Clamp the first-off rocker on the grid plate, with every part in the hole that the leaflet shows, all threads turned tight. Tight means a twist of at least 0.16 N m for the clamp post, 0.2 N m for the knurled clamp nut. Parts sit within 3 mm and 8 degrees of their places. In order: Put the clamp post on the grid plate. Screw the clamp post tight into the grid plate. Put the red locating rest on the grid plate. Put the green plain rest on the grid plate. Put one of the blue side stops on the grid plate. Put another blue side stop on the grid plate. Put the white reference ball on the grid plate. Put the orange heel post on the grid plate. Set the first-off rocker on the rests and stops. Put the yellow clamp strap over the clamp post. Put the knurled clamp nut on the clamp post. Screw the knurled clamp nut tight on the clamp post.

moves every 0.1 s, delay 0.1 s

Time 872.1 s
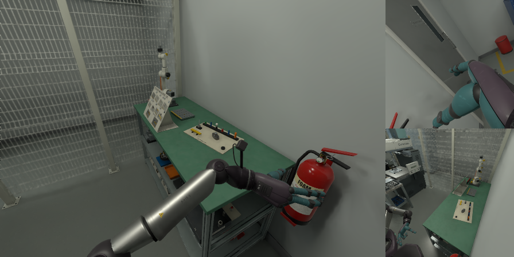C530 R581597332592519534536489407096t515488623i524605624m506606625r490540566l479539560e455617290 E491529

R501477499e500478500
R501473499e500475500
R501469499e500472501
R502469499e500471500
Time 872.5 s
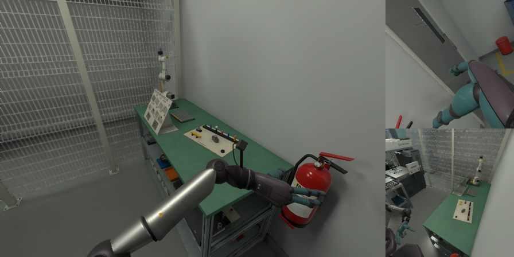C530 R581597332592519534536489407096t515488623i524605624m506606625r490540566l479539560e455616290 E491529

R502471499e500472500
R502473499e500474500
R501474499e500475500
R501474499e500475500
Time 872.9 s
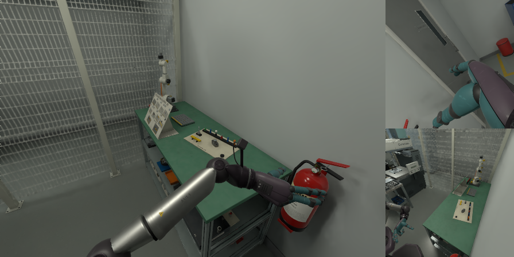C530 R581596332592519534536489407096t515488623i524605624m506606625r490540566l479539560e455616290 E491529

R501473499e500474500
R501472499e500473500
R502472499e500472500
R502473499e500473500
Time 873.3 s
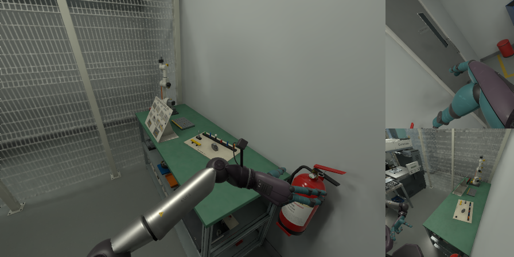C530 R581596333592519534536489407096t515488623i524605624m506606625r490540566l479539560e455616290 E491529

R502473499e500473500
R501472499e500473500
R501471499e500472500
R501472499e500472499
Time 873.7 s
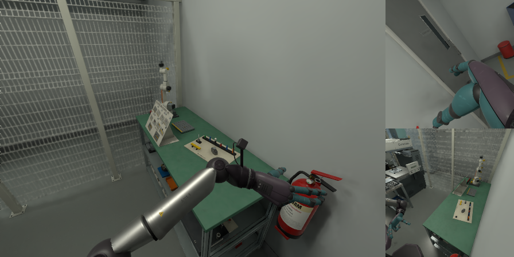C530 R581596333592519534536489407096t515488623i524605624m506606625r490540566l479539560e455616290 E491529

R502475499e499475499
R502475499e500475500
R502475499e500475500
R501475499e500475500
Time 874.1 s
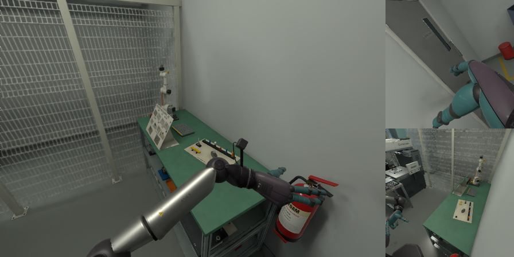C530 R581596333592519534536489407096t515488623i524605624m506606625r490540566l479539560e455616290 E491529

R501474499e500474500
R501473499e500473500
R502472499e500473500
R502473498e500474500
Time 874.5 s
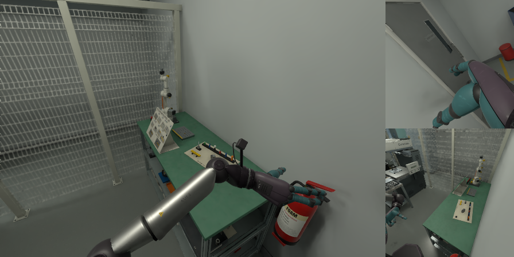C530 R581596333592519534536489407096t515488623i524605624m506606625r490540566l479539560e455616290 E491529

R502473498e500474500
R502472499e500473500
R502474499e500474500
R502476499e500475500
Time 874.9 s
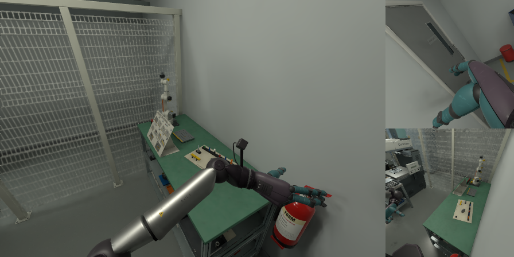C530 R581596333592519534536489407096t515488623i524605624m506606625r490540566l479539560e455616290 E491529

R501480499e499477499
R501484499e499482499
R501489499e499487498
Re500493499
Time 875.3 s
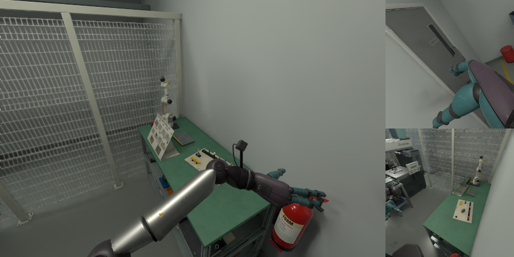C530 R581598333592519534536489407096t515488623i524605624m506606625r490540566l479539560e455618290 E491529

hold
hold
hold
hold
B501502499
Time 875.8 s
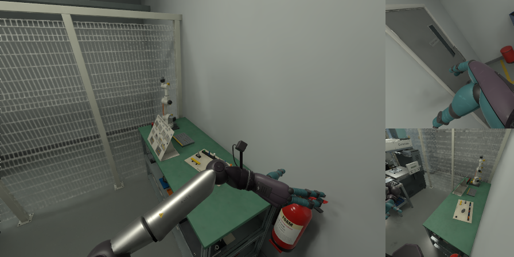C530 R581598333592519534536489407096t515488623i524605624m506606625r490540566l479539560e455618290 E491529

B502505497
B504508495
B506512493
B509515491
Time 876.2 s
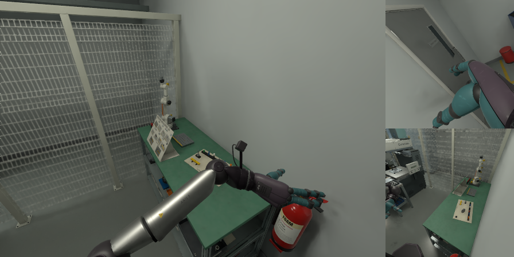C530 R580598333592519534536489407096t515488623i524605624m506606625r490540566l479539560e455618290 E491529

R501500499 B510519489
B512522487
B513525484
B515528483
